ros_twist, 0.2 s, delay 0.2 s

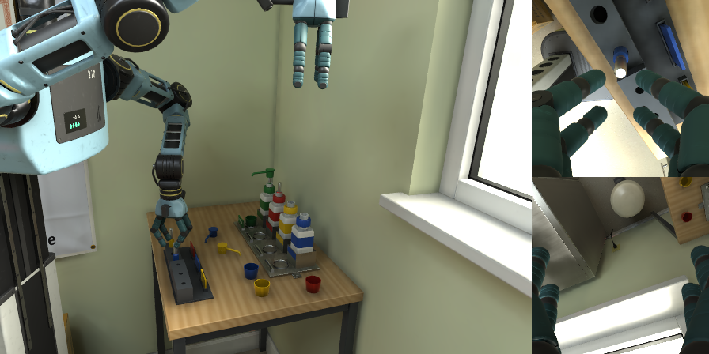R 576 -114 601, 0 0 -100, 0 100 0, 112, tips 19 -66 131, 19 66 131, -19 66 131, -19 -66 131. L 226 220 109, 0 0 -100, 99 -11 0, 24, tips 18 20 131, 19 -20 131, -19 -20 131, -19 20 131. Base. Camera 553 -787 642, -6 95 -31, 100 7 4

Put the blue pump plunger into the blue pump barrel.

right_twist: {linear: {x: 0.000, y: 0.000, z: 0.000}, angular: {x: 0.00, y: 0.00, z: 0.00}}
right_gripper: {position: 0.112}
right_thumb: {thumb_x: 0.000, thumb_y: 0.000, thumb_z: 0.000}
right_index: {index_x: 0.000, index_y: 0.000, index_z: 0.000}
right_middle: {middle_x: 0.000, middle_y: 0.000, middle_z: 0.000}
right_ring: {ring_x: 0.000, ring_y: 0.000, ring_z: 0.000}
left_twist: {linear: {x: 0.001, y: -0.002, z: -0.005}, angular: {x: 0.00, y: 0.00, z: 0.00}}
left_gripper: {position: 0.011}
left_thumb: {thumb_x: 0.000, thumb_y: -0.017, thumb_z: 0.000}
left_index: {index_x: 0.000, index_y: 0.011, index_z: 0.000}
left_middle: {middle_x: 0.000, middle_y: 0.014, middle_z: 0.000}
left_ring: {ring_x: 0.000, ring_y: -0.014, ring_z: 0.000}
cmd_vel: {linear: {x: 0.000, y: 0.000}, angular: {z: 0.00}}
